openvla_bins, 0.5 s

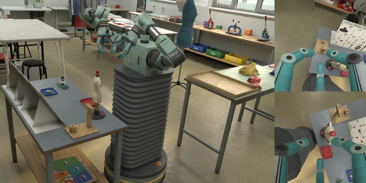R -208 -264 1713, 4 99 10, -99 2 16, 59, tips 0 -37 147, 32 19 147, -33 18 147. L -107 -209 1478, -61 79 -4, -79 -61 1, 32, tips 0 24 146, 21 -12 146, -21 -12 146. Base. Camera 882, 8 -92 -38

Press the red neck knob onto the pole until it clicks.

132 122 129 128 128 128 106 128 128 128 128 128 128 128 128 128 128 128 128 128 128 128 58 128 128 128 128 128 128 128 128 128 128 128 128
